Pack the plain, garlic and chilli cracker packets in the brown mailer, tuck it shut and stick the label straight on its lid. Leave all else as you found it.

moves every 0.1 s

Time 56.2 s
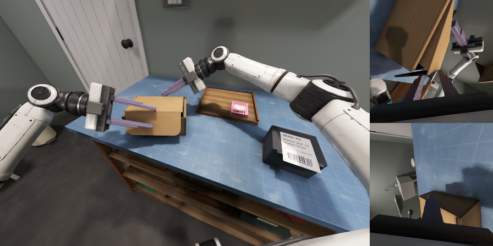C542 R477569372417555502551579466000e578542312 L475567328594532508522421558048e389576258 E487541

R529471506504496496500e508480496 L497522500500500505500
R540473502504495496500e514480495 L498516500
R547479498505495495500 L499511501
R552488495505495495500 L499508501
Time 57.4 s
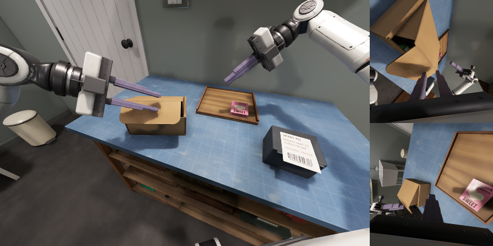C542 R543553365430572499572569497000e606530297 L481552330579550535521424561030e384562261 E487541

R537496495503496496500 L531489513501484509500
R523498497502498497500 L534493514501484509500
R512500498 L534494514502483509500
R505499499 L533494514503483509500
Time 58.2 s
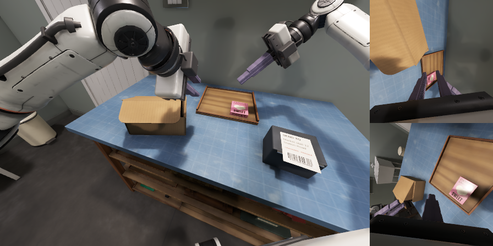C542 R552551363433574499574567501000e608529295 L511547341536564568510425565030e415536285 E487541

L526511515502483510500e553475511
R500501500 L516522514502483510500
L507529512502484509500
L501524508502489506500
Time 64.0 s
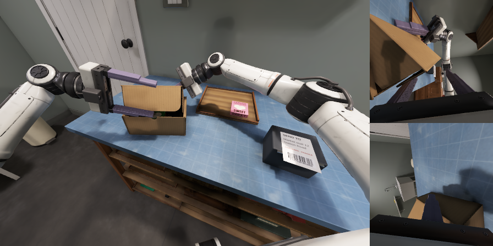C542 R473574373416555503550579464000e577543312 L477552332597525501525403503094e390567265 E487541

L499500514490496500500
L498500513485495499500e502492505
L498500512483495499500e502491505
L498500511482495499500
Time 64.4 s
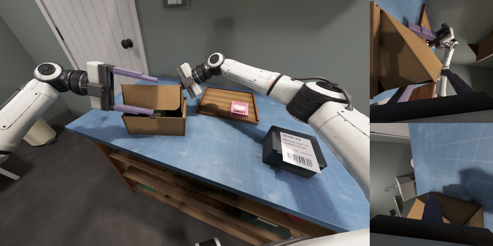C542 R473575373416555503550579464000e577543312 L477553337597524502523406527094e392564268 E487541

L499501510482494499500
L499502510483494500500
L500502508485495500500
L500501506489496499500
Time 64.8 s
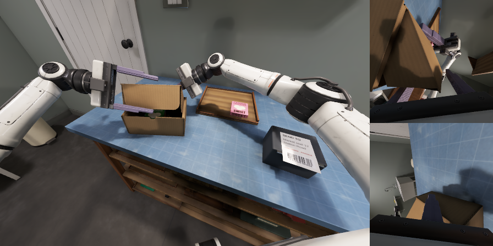C542 R473575373416555503550579464000e577543312 L476553341597525503520416551094e393562270 E487541

L500501503494498499500
hold
L501500501
L501500501501500500460
L500500501501500500460
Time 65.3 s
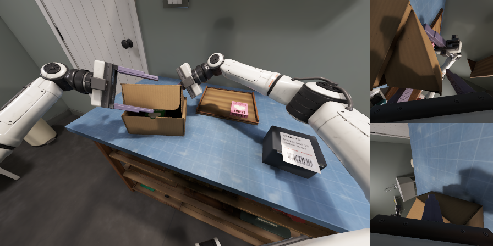C542 R473575373416555503550579464000e577543312 L476553341597524503519418554094e394562270 E487541

L500500500501499500460
L500500500501499500460
L500500500500500500490
L500500501500500500493
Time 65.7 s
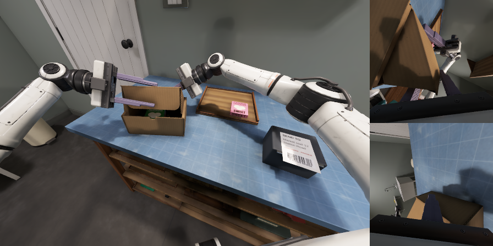C542 R473575373416555503550579464000e577543312 L476553341597524504518418554053e393562270 E487541

hold
hold
L500501500
hold
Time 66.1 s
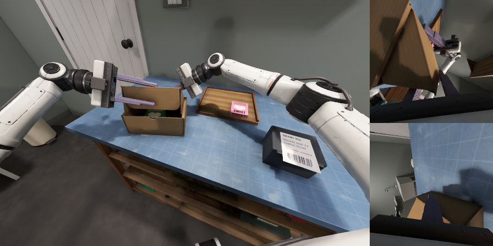C542 R473575373416555503550579464000e577543312 L476553341597524504518418554049e393562270 E487541

hold
L500502497499500500500
L500504494498500500500
L500507493
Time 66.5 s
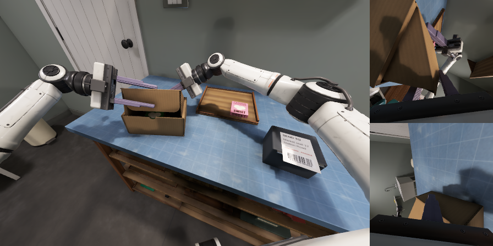C542 R473575373416555503550579464000e577543312 L476554340597524504518419556049e393563269 E487541

L500510493499500500500
L500509495
L500506497
R500500500
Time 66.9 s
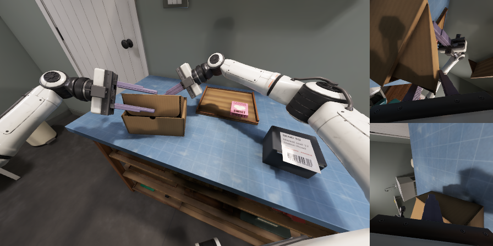C542 R473575373416555503550579464000e577543312 L476558338597524503518419556049e391565267 E487541

L500502500
hold
hold
L498502501494500500500
L495503501489500501500
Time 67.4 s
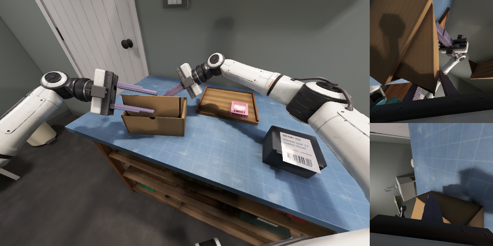C542 R473575373416555503550579464000e577543312 L476558338597524502518423561049e391565267 E487541

L494504498488500502500
L495505493489499502500
L496510488494500504500e490497492
L497515485500501506500
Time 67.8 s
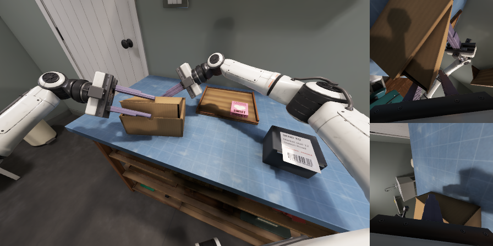C542 R473574372416555503550579464000e577543312 L474561334596529499521431569048e390563266 E487541

L497521489505502507500
L496527494507503507500
L497527498505502505500
L498521500504501502500
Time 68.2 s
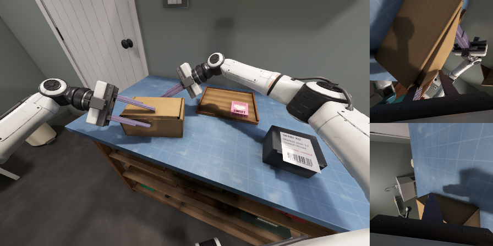C542 R473574373416555503550579464000e577543312 L473570332594535499528427562049e387565263 E487541

R502497503 L498514500
R505492506 L499511500501501502500
R510486507 L499505500
R516480507 L500495500
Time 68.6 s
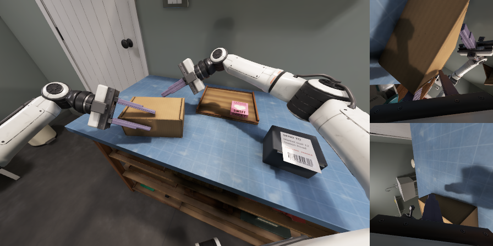C542 R477570375416555503550579464000e577542312 L472572331593536499529426561048e387566263 E487541

R522476505 L500483498
R525476503 L501476497
R521482502 L502480497
R513488501 L503487498
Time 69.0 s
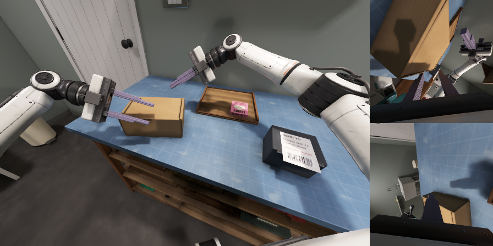C542 R486561376416554503550579464000e581538311 L473564330593536499530426561048e387563263 E487541

R505494500 L501493499
R502498500
L500500500
hold
hold
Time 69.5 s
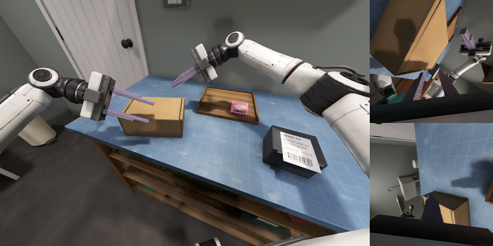C542 R487560376416554503550579464000e582537310 L473562330593536499530426561048e387563264 E487541

R507499497501499499500 L502494499
R518498495502498498500 L505488498500499500482
R533495492503498497500e525493490 L510485500501495502500
R544494488505496495500 L515486503502491505500e494487498
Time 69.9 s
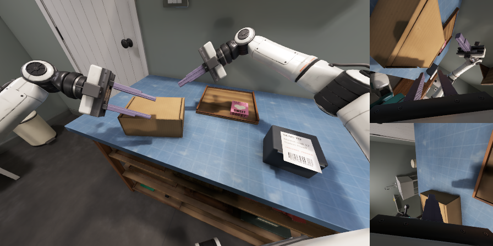C542 R497558373418558503554578468000e588535308 L476557330592538504528426561034e386561264 E487541

R551493486506495494500 L520490506502488508500e494482499
R553493485506495493500 L522495510503485509500e496480501
R554494485506495493500 L522499511503484509500
R554493485505495493500 L522498511503484509500
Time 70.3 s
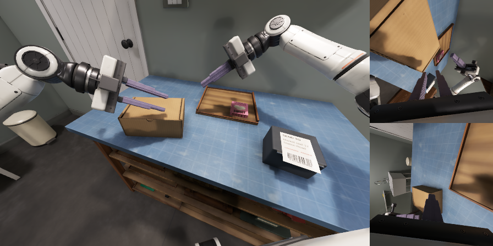C542 R520556366424565503563575480000e602533300 L486556334583550525524427564030e384553264 E487541

R554494486505495493500 L522499511503484509500
R554494486506494493500 L522499511503483510500
R551493486506495493500 L521500510503483510500
R546494488505495494500 L521501510503483509500
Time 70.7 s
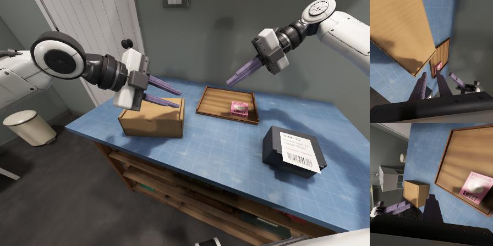C542 R543553360431572504571569491000e612532292 L496556338566559546519427566030e389542270 E487541

R534496491503496496500 L521502510503483509500
R522497495502498497500 L521502510503484509500
R510499497 L520503510503484509500
L519503510503483509500
